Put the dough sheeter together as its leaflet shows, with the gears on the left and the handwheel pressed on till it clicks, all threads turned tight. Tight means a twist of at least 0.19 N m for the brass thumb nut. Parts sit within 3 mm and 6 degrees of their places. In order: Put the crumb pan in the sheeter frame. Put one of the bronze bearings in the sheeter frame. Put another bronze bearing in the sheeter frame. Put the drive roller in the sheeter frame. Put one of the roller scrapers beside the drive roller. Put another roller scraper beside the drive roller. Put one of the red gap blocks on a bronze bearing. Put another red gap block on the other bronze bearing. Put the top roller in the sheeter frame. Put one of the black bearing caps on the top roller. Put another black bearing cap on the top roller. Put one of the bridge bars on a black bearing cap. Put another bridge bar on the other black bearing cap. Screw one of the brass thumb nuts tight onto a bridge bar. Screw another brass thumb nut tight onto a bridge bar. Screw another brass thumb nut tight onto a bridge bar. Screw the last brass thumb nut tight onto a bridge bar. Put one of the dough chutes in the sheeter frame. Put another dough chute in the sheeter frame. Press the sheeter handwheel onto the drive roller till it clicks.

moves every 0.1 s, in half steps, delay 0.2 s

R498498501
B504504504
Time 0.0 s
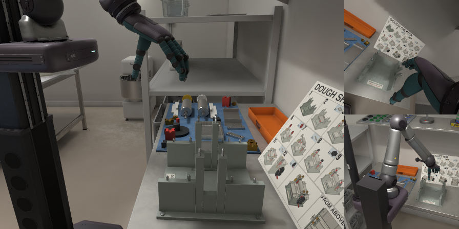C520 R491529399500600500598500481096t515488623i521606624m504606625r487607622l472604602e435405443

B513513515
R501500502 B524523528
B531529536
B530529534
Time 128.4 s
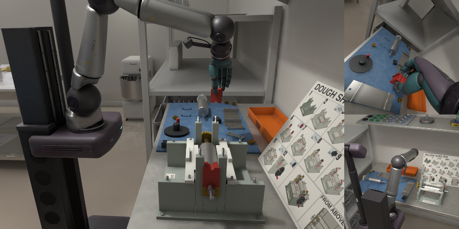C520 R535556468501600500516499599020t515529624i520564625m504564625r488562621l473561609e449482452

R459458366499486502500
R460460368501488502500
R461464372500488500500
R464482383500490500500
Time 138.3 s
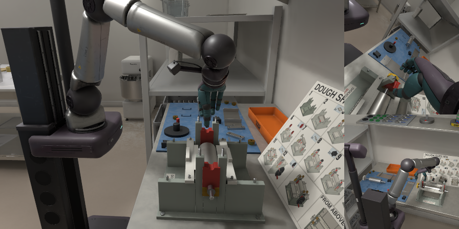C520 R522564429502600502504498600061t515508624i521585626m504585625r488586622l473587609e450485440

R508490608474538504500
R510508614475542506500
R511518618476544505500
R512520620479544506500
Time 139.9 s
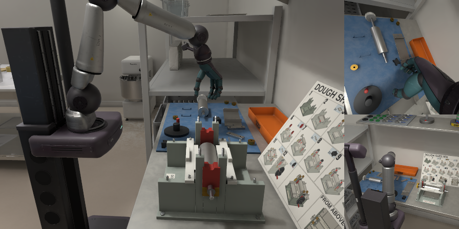C520 R531572510474596485584530546062t515508624i521585626m504585625r488586622l473587609e447479472

R507520619507546481500
R505520618506546479500
R504520616506544477500
R504520610505542475500
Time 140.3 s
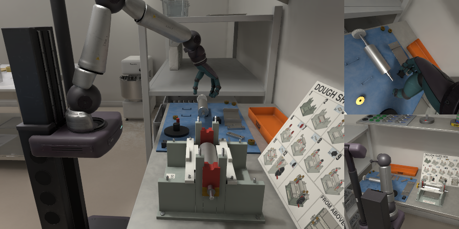C520 R532576528479598494594521525062t515508624i521585626m504585625r488586622l473587609e449480479

R504522601504540474500
R502530583503532476500
R501538565502526480500
R500540540500516487500
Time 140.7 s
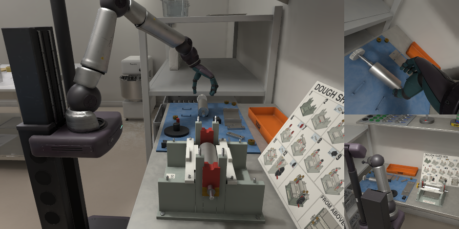C520 R534580548494600499600506500062t515508624i521585626m504585625r488586622l473587609e449485496

R499534523500510492500
R499524509
R499512502501502498500
hold
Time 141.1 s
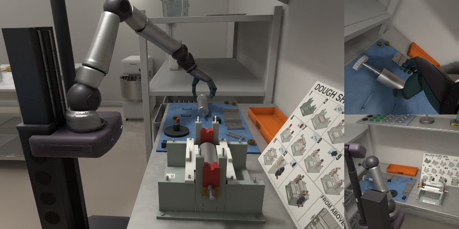C520 R535586554499600500600500492062t515508624i521585626m504585625r488586622l473587609e449488504

hold
R498498499
hold
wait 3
R499498496
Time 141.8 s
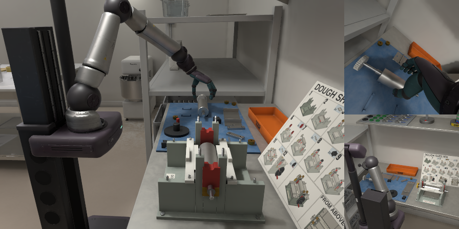C520 R535587554500600500600500492062t515508624i521585626m504585625r488586622l473587609e449488505

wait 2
R499510496
R499522496
R497536497
R498544499
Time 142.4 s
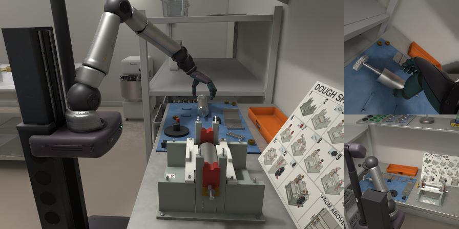C520 R535588554500600500600500492062t515508624i521585626m504585625r488586622l473587609e449488505

R498546499
R499546498
R499536496
R498528499
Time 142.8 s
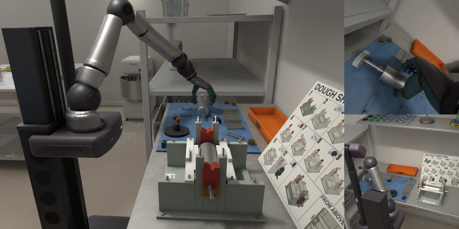C520 R535595554500600500600500492062t515508624i521585626m504585625r488586622l473587609e450491508

R498514499
hold
hold
hold
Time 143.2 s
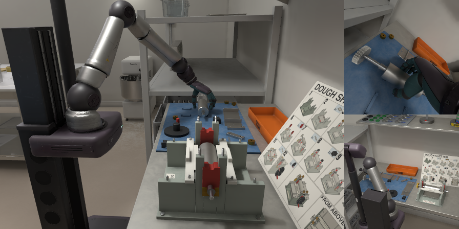C520 R535600554500600500600500492062t515508624i521585626m504585625r488586622l473587609e452493511

Rt500508500i500495500m500494500r500494500l499494500
Rt500514500i500488500m500488500r500488500l499488500
Rt500513500m500488500r500488500l500489500
R498498499t500502500i500496500m500496500r500494500l500496500
Rt501512498i500497499m500500499r500498499
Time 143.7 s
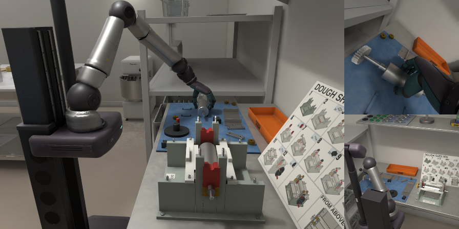C520 R535600553500600500600500492046t515516625i521577626m504577625r488578622l472578609e452493511

Rt502526494i500491498m500497498r500497499
Rt503535490i499485497m500493498r500496499
Rt503532491
R499492498t503534490i499481496m500488498l500497500
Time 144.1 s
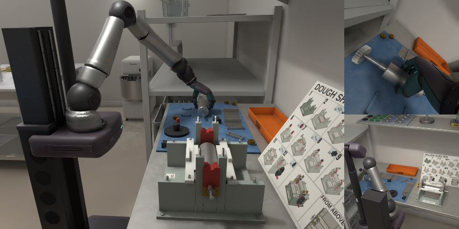C520 R535600553500600500600500492044t515518624i521577625m504578625r488577622l472576609e452493511

R499480496
R499464490500502500500l500497500
R498442473501502502500r500495499l500499500
R495426449500500506500
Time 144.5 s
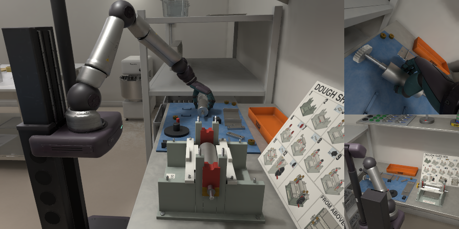C520 R535599553500600500600500492043t516518624i520577625m503576625r487576622l472574609e451492510

R493420416501500510500
R493428387502500512500t500534489i500481496m501490497l500499500
R489436369502500512500
R489442361502500512500
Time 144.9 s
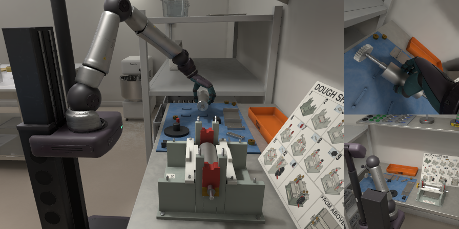C520 R534589544496600500600504492043t517518625i520577625m503576625r487576621l472574609e449487502

R487444362502500512500
R489444361502500512500
R489444361501500510500t499534489r501496499l500498500
R489444361500500508500
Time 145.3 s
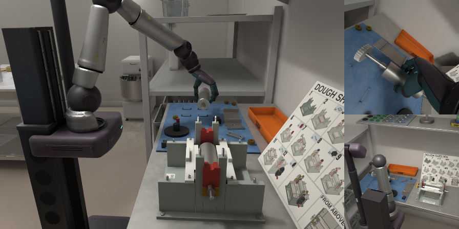C520 R532580519488599501599512492043t517518624i520577625m504576625r487576621l472574609e442479483

R486444360500500506500
R486444360499500504500
R486444360t498534489
R487444362501500502500
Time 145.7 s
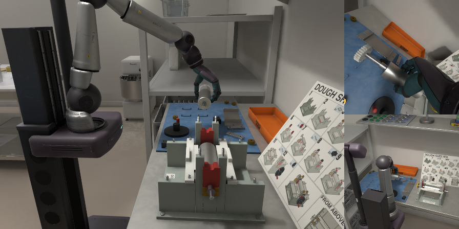C520 R530572499484599502598516492043t516518624i520577625m504576625r488576621l472573609e436477475

R489444361
R486444360
R486444360499500498500
R486446360499500496500
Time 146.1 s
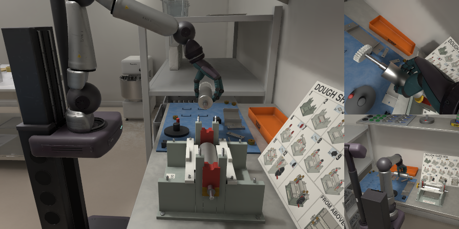C520 R528564476483599502598517492043t516518624i520577625m504577625r488576621l472574609e428475470

R486448360
R486452358498500494500
R485462356500500492500
R485474354499500490500
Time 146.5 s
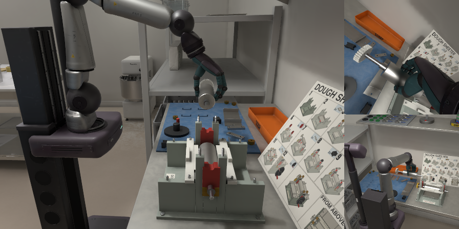C520 R526556452485599501598515492043t516518624i520577625m504577625r488577621l472574609e424475468

R485482354498500488500
R483486355498500488500
R483496361498500486500t498534489m501489497l501498500
R483510369498500486500
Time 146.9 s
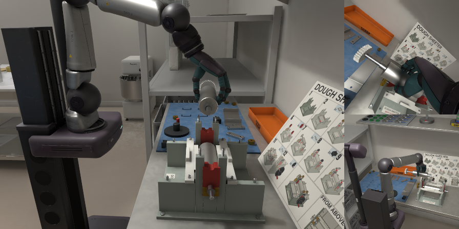C520 R524553425491600501599509492043t516518624i520577625m504577625r488577621l472574609e427475467

R488534391498500486500
R489554417499500490500
R491564450
R495564476499500496500
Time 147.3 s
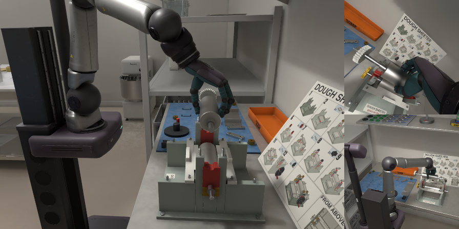C520 R522558406498600500600502492043t515518624i521576625m504577625r488577621l473574609e435477462

R496550493
R498536499
R498518499i500482496l500499500
R498506501
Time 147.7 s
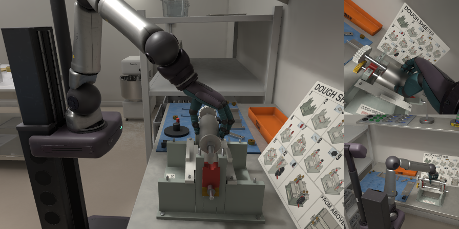C520 R522567403500600500600500492043t515518624i521576625m504576625r488577621l473574609e439478460

hold
hold
R498494501
hold
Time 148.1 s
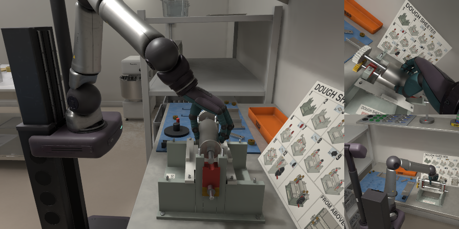C520 R522570403500600500600500492043t514518624i521576625m504577625r488577621l473575609e440478459

hold
hold
hold
R499492502
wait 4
R496496501502500499500
R496500501504498499500
R496506501506498498500
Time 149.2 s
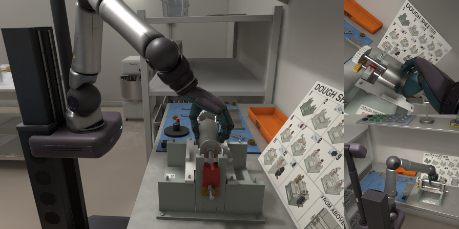C520 R522570403500600500600500492043t514518624i521576625m504577625r488577621l473575609e440478459

R496508501506498498500
R496508501506498500500
R498506499506498500500t500534489r500496500l499499500
R499504496
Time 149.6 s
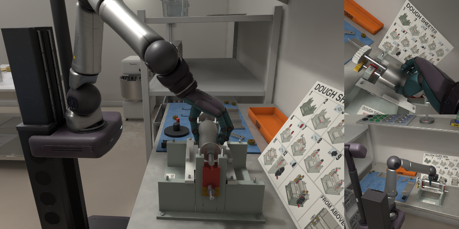C520 R521572403501600503600500493043t514518624i521576625m504577625r488577621l473575609e441478457

R499504496502500499500
R498504499498500499500
R496504501494500500500l500498500
R497504503494500500500
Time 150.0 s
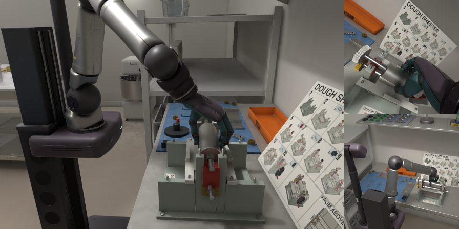C520 R522574403500600505600500493043t514518624i521576625m504577625r487577622l472575609e443479456

R499502502494500500500
hold
hold
hold
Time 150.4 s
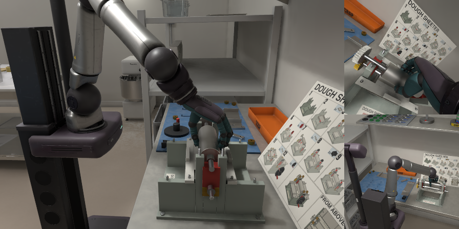C520 R521575403501600502600500493043t514518624i521576625m504577625r487577622l472575609e442479457

hold
hold
R498494501
hold
hold
hold
hold
Rt501534489m500489496l501497500
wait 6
R498498501t501528493i500486498m500491498l500499500
R498500501t500511498i500494499m500497499r500499500
Rt500499500i500501500m500501500r500501500l500501500
Rt500497500i500503500m500503500r500503500l500503500
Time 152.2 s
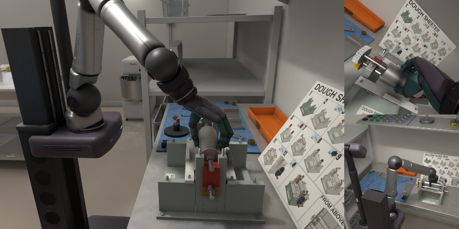C520 R522575403500600501600500493044t515518624i521576626m503577625r487577622l472574609e442479457

R496502501t500496500i500505500m500505500r500505500l500505500
Rt500490500i500510500m500510500r500509500l501508500
Rt500493500i500506500m500505500r500505500
Rt500497500i500502500l500505500
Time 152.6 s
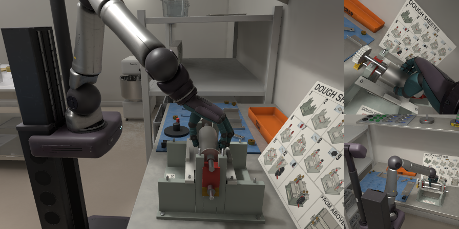C520 R521575403501600501600500493056t515512625i521583626m503583625r487583622l473580610e443479457

R498498501l499504500
hold
R498496501t500501500i500499500
R498482501
R498466501
R498444501
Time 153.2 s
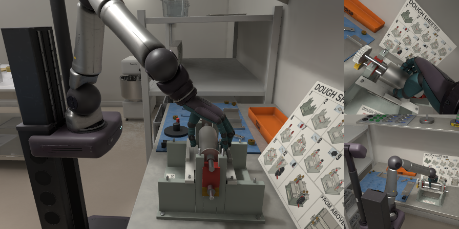C520 R521575403500600501600500493061t515509625i521585626m503585625r487585622l472587609e443479457

R498432501
R498430501
R498440499
R498458499
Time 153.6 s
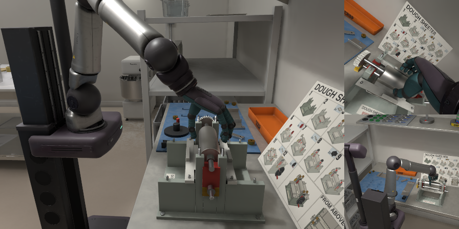C520 R522567403501600501600500493061t515509625i521584626m503585625r487585622l472587609e439477459

hold
hold
hold
hold
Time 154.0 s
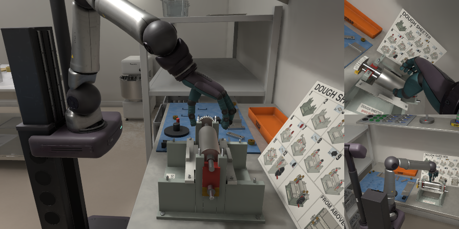C520 R521560403501600501600500493061t515509625i521584626m503585625r487585622l472587609e437477460

Ri500501500
Rt500496501i501506501m501502501r500495499l500499500
Rt500488501i501513501m501509501r500477491l502484500
Rt500483499i502514500m502516501r502458468l506460487
Rt501484497i502514497m502518499r503464453l507455465
Rr502482461l503473455
